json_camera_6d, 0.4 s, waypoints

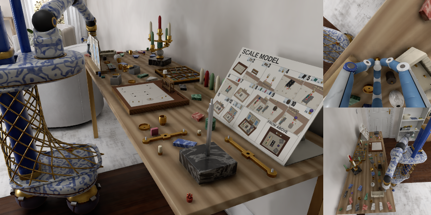R -500 -384 1957, 0 91 40, 78 -25 57, 16, tips 0 -15 147, 14 9 147, -14 8 146. Base. Camera 1231, 0 -92 -40
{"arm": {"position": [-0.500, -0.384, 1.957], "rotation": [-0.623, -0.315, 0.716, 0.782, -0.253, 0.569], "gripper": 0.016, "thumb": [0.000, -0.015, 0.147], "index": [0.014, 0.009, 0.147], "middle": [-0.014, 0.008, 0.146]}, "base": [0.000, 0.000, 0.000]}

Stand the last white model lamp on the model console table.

{"arm": {"position": [-0.492, -0.440, 1.937], "rotation": [-0.623, -0.314, 0.717, 0.782, -0.253, 0.569], "gripper": 0.002, "thumb": [0.000, -0.011, 0.145], "index": [0.008, 0.005, 0.144], "middle": [-0.011, 0.007, 0.145]}, "base": [0.000, 0.000, 0.000]}
